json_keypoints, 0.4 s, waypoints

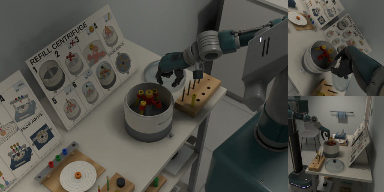R 520 -208 198, 11 -3 -99, 81 58 7, 15, tips 15 26 124, 15 69 125, 6 43 74, -10 41 66, -21 39 60. Base. Camera -114 509 1169, 49 -47 -74, -68 -73 1
{"arm": {"points": [507.3, -204.2, 317.4, 506.1, -218.0, 196.9, 534.8, -197.5, 199.5], "thumb": [14.8, 25.7, 124.4], "index": [15.1, 68.6, 125.5], "middle": [6.2, 43.4, 73.9], "ring": [-9.7, 40.5, 65.6], "little": [-21.2, 38.9, 59.7]}, "base": [0.0, 0.0, 0.000]}

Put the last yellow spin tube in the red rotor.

{"arm": {"points": [469.4, -256.2, 292.2, 488.3, -279.3, 174.6, 505.9, -248.7, 176.7], "thumb": [14.9, 25.6, 124.5], "index": [15.0, 68.0, 125.4], "middle": [6.1, 43.6, 73.8], "ring": [-9.8, 40.6, 65.6], "little": [-20.9, 38.8, 59.8]}}
